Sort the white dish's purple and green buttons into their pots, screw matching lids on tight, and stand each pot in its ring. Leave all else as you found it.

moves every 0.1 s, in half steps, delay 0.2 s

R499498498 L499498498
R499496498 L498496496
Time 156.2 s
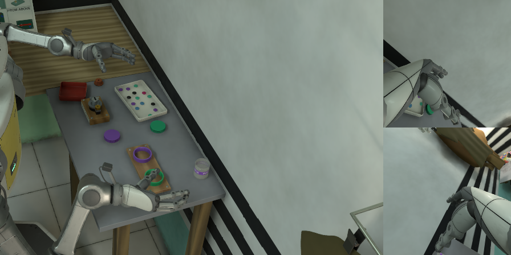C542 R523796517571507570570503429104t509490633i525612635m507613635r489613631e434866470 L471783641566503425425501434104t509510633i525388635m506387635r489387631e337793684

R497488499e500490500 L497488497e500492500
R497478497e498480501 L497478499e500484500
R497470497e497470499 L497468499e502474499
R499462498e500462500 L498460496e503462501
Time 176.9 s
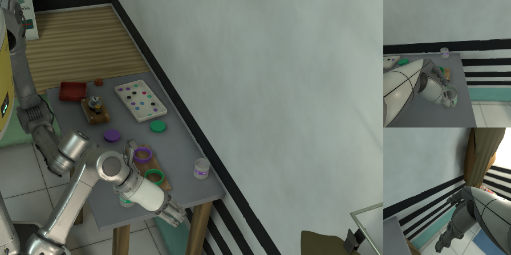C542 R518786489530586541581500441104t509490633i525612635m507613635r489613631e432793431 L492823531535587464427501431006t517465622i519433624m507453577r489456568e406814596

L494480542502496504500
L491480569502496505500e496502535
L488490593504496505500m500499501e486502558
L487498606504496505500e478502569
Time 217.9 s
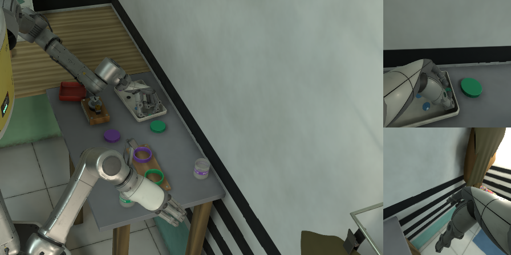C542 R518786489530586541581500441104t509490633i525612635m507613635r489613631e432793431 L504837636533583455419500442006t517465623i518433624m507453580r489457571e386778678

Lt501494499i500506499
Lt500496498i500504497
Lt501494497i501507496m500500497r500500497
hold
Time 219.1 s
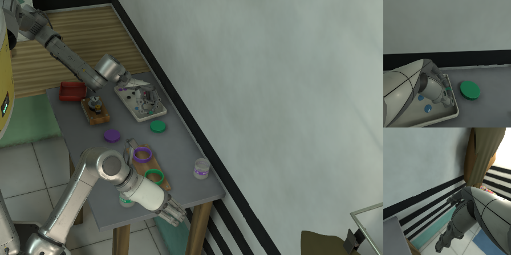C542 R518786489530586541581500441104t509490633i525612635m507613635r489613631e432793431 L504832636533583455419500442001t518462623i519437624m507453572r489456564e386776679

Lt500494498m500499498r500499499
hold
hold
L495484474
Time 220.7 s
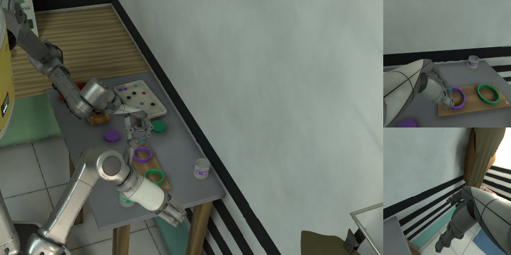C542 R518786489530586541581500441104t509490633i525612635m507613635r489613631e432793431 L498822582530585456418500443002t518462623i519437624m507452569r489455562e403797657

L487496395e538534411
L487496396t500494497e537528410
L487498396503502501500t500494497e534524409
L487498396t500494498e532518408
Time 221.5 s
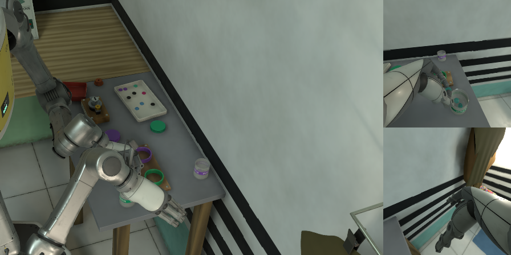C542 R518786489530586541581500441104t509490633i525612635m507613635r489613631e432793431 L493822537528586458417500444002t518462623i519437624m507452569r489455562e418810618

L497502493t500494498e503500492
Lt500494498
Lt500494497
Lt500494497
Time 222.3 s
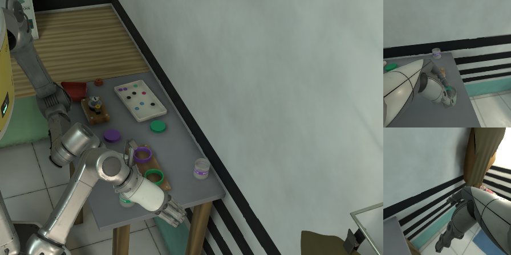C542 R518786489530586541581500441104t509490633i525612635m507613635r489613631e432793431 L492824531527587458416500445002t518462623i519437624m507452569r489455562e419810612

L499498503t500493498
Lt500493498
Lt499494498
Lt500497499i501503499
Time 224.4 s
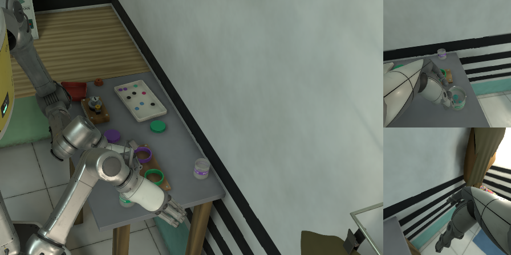C542 R518786489530586541581500441104t509490633i525612635m507613635r489613631e432793431 L491821539525589463418499442006t517466623i518433624m507453580r489457571e419810615

L489504605512492512500e481490561
L489504605512490512500e483488560
L487504606514490511500e481484561
L489502605514492511500e478482560
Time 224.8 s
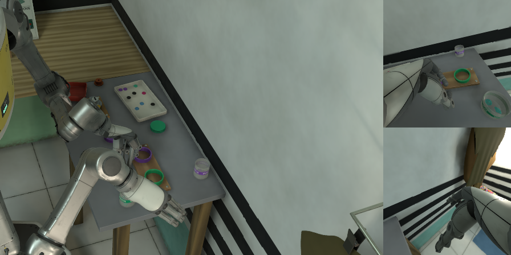C542 R518786489530586541581500441104t509490633i525612635m507613635r489613631e432793431 L489822562519594472423496437006t517466623i518433624m507453580r489457571e415808628

L489502605511492510500e478480560
L488504603511490510500e478478560
L489504605512490512500e479476557
L489504605512490512500e478472555
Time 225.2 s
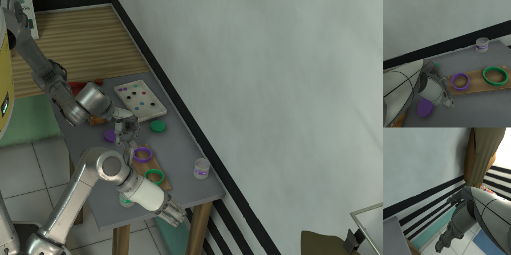C542 R518786489530586541581500441104t509490633i525612635m507613635r489613631e432793431 L486823586512597481427495431006t517466623i518433624m507453580r489457571e409804641

L488504603512492512500e476470554
L488502603514492511500e478468553
L488504603514490511500e479468551
L488504603512490512500e478466549
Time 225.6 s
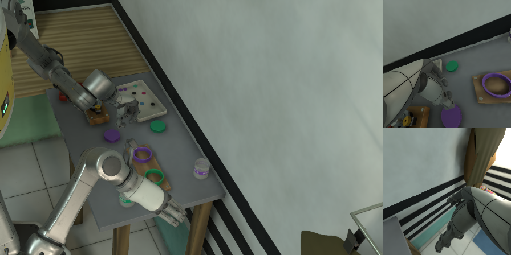C542 R518786489530586541581500441104t509490633i525612635m507613635r489613631e432793431 L484824609504599489433495426006t517466623i518433624m507453580r489457571e404798654

L488504603511492510500e477464547
L488502603511492510500e478462545
L488504603512492512500e481462541
L490504602514492511500e484462538
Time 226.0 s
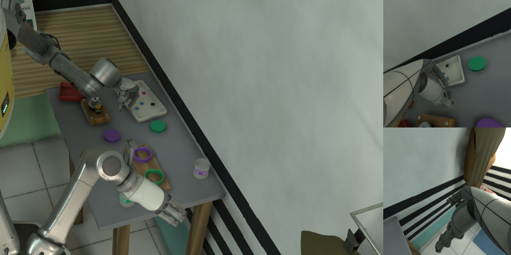C542 R518786489530586541581500441104t509490633i525612635m507613635r489613631e432793431 L481825632496600498438496422006t517466623i518433624m507453580r489457571e398791665

L490504602513490510500e485464535
L488504603511490510500e488464532
L490510592512492512500e495472524
L494518570514492511500e505484511
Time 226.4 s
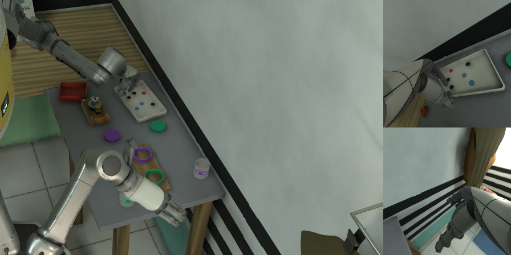C542 R518786489530586541581500441104t509490633i525612635m507613635r489613631e432793431 L479827656487599506444497417006t517466623i518433624m507453580r489457571e393782674

L495518544510494509500e508494503
hold
hold
hold
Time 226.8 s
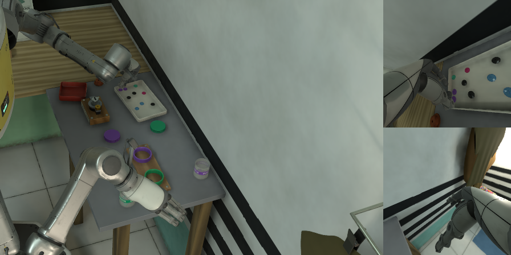C542 R518786489530586541581500441104t509490633i525612635m507613635r489613631e432793431 L477830672478597512449499414006t517466623i518433624m507453580r489457571e393778677

hold
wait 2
L498498496
hold
hold
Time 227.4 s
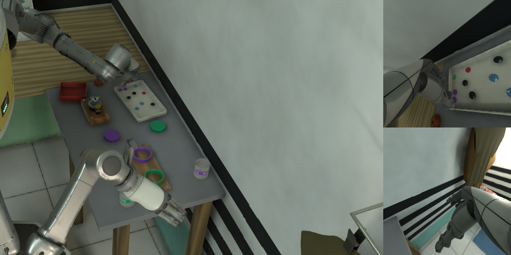C542 R518786489530586541581500441104t509490633i525612635m507613635r489613631e432793431 L477830672478597513449500414006t517466623i518433624m507453580r489457571e393778677

L499498498
hold
L499500498
L499516498
L501530497
L501530497
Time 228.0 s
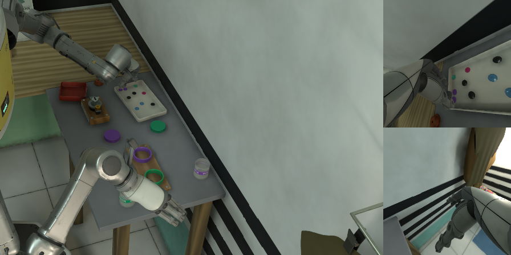C542 R518786489530586541581500441104t509490633i525612635m507613635r489613631e432793431 L478830672478597513449500414006t517466623i518433624m507453580r489457571e393778677

L499520498
L497510499
hold
hold
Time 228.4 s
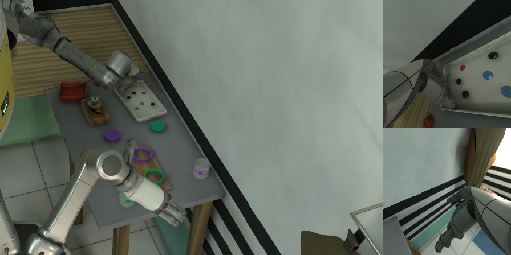C542 R518786489530586541581500441104t509490633i525612635m507613635r489613631e432793431 L478836672477597513449500414006t517466623i518433624m507453580r489457571e393781675

hold
hold
Lt500497499i500502500
Lt501494500i501505501
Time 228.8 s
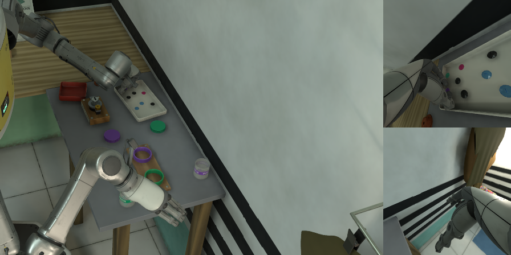C542 R518786489530586541581500441104t509490633i525612635m507613635r489613631e432793431 L478837672478597513449500414006t517466623i518433623m507453580r489457571e393781675

Li501505500
Lt501495500i501505500
Lt500498499i500502499
Lt500495498i500505498m500500498r500500498
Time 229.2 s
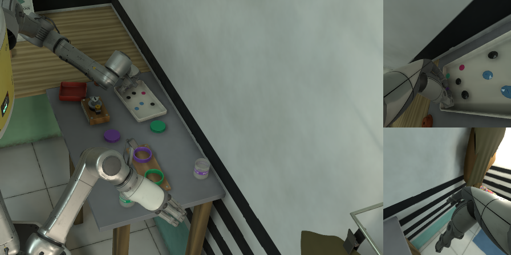C542 R518786489530586541581500441104t509490633i525612635m507613635r489613631e432793431 L478837672478597513449500414001t518462623i519436624m507453580r489457571e393781675

Li501506497m500500496r500500497
Lt501494498r500500497
L500498500m500500497r500500497
L500492500m500500497r500500497
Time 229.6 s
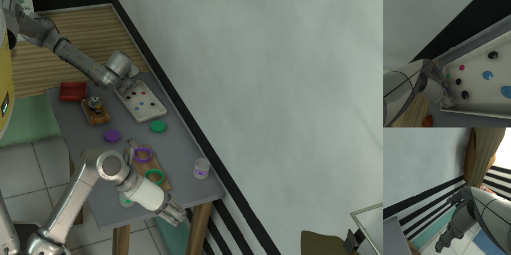C542 R518786489530586541581500441104t509490633i525612635m507613635r489613631e432793431 L478837672478597513449500414001t518462623i519436624m507453577r489457569e393781675

L497484499i500505498m500500497r500500497
L497472499t501496498i500504498m500500497r500499497
L497464499
L499460498r500499500e509486511
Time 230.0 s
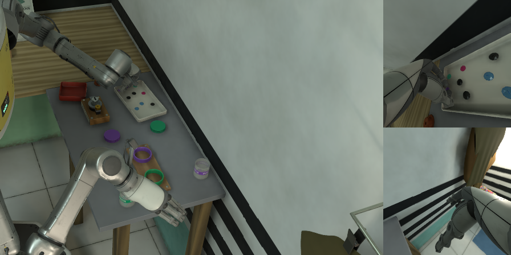C542 R518786489530586541581500441104t509490633i525612635m507613635r489613631e432793431 L478835672478597513449500414001t518462623i519436624m507453573r489457565e393780676

L499462498m500500501e509486511
L497476499
hold
hold
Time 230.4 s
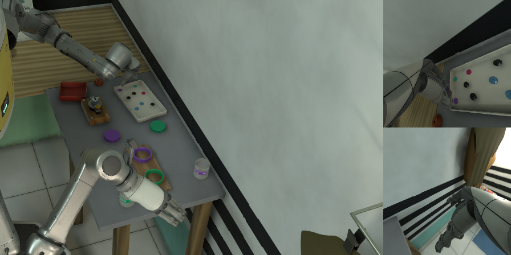C542 R518786489530586541581500441104t509490633i525612635m507613635r489613631e432793431 L478827672478597513449500414001t518462622i519436624m507453573r489455565e394778678

L501496497
L513484479497498493500
L525474458494498485500
L540478437493498484500
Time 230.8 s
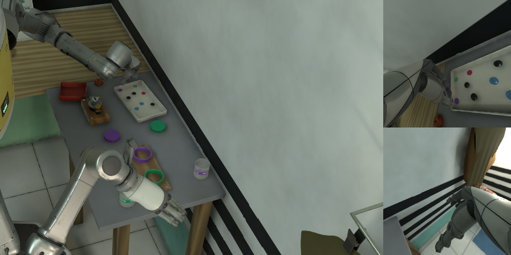C542 R518786489530586541581500441104t509490633i525612635m507613635r489613631e432793431 L478826671478597513449500414001t518462622i519436624m507453573r489455565e394777678

L552488420491498484500e552534464
L556494414491498484500e556534458
L559494415490500482500e554534454
L556496414490500482500e553534451
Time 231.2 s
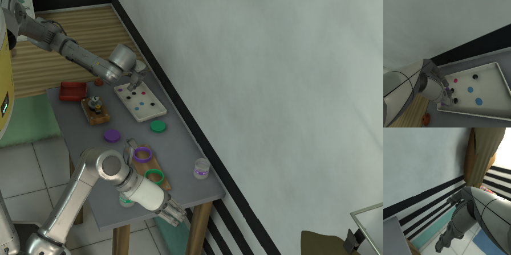C542 R518786489530586540581500441104t509490633i525612635m507613635r489613631e432793431 L489823656490599506451500413001t518462622i519436624m507453573r489455565e401783672

L555496415490498482500e554530448
L555496417490498482500
L555498417491500484500
L557498416493500484500t500495499i501505498
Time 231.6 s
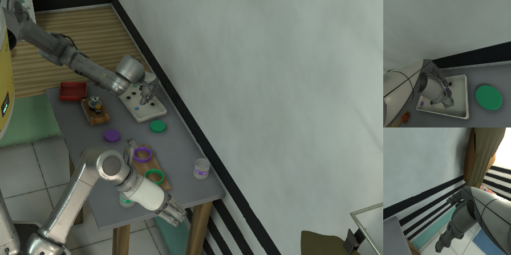C542 R518786489530586541581500441104t509490633i525612635m507613635r489613631e432793431 L502822638503600499452501413001t518462622i519436624m507453573r489455565e413790662

L556496414492498482500t500496499e549516443
L555496415490498482500t500495499e547512447
L555496417490498482500t500495498i501506498m500500499r500500499e545512443
L555498417490500482500t500494498m500500498e542510440
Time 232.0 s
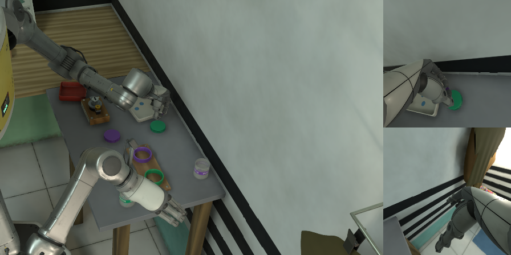C542 R518786489530586541581500441104t509490633i525612635m507613635r489613631e432793431 L516822619515599493453501412001t518462623i519436624m507453573r489455565e424795649

L555498417490500482500t500494498m500499498r500499498e542506440
L555496417490498482500t500494498i501506497m500499498e542504440
L555496417490498482500t500494498e541502439
L555498417490500482500t500494498m500500499r500500499e538498437
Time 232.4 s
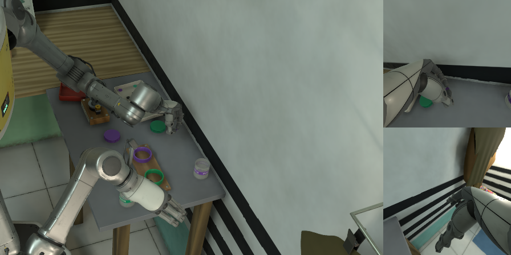C542 R518786489530586541581500441104t509490633i525612635m507613635r489613631e432793431 L529822600527595487453501412001t518462623i519436625m507452571r489455563e433797636

L555498417492500482500e536496438
L553498418492498482500e536492438
L552502420490498482500e533490440
L544510435489500481500
